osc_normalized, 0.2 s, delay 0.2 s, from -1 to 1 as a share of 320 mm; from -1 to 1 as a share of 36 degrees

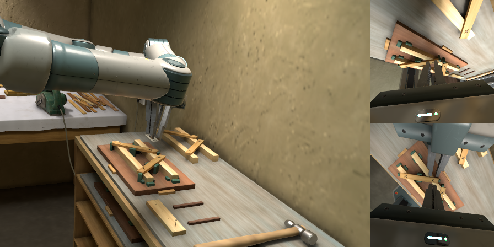R 628 113 129, 0 0 -100, 66 -75 0, 2. L 666 147 96, -46 -39 -80, 65 -76 0, 13. Base. Camera -34 -1132 582, 51 81 -29, 85 -51 9

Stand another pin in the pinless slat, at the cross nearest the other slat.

[0.000, 0.000, 0.000, -0.005, 0.005, 0.004, 1.00, 0.000, 0.000, 0.000, 0.000, 0.000, 0.000, 0.80, 0.000, 0.000, 0.000]
